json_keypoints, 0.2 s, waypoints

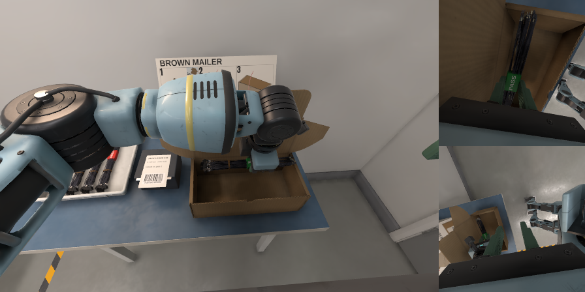R 284 -259 374, 0 0 -100, -100 0 0, 36. L 476 -113 135, 24 0 -97, -97 -1 -24, 27. Base. Camera 193 -5 526, 66 -4 -75, -6 -100 0
{"right": {"points": [284.5, -259.1, 493.5, 312.0, -259.2, 373.4, 256.0, -259.2, 373.6]}, "left": {"points": [446.5, -113.1, 251.5, 453.3, -113.3, 129.5, 498.4, -113.0, 140.9]}, "base": [0.0, 0.0, 0.000]}

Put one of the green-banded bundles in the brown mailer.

{"right": {"points": [284.4, -259.2, 493.4, 311.9, -259.3, 373.3, 256.0, -259.4, 373.5]}, "left": {"points": [446.2, -111.6, 233.1, 465.7, -111.7, 114.3, 485.3, -111.5, 119.2]}, "base": [-0.2, 0.0, 0.000]}
